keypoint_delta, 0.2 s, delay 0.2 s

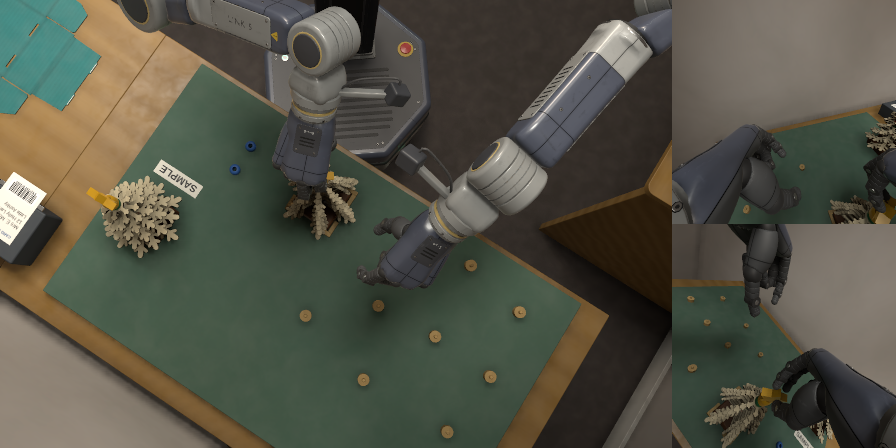R -30 893 188, 0 100 -1, -25 -1 -97, 14, tips 15 31 124, 26 57 125, 7 62 126, -9 40 59, -22 40 54. L 50 846 65, -41 90 13, 40 4 92, 30, tips 15 -16 125, 15 -78 126, 6 -44 74, -10 -40 66, -21 -39 60. Base. Camera 1173, 0 99 12, 100 0 0

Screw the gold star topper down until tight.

R499500499465499509533500492t500494500i498512500m499506500r500500502l501500503 L500500500498500496501500504t500500500i500500500m500500500r500500500l501500500 B500500500
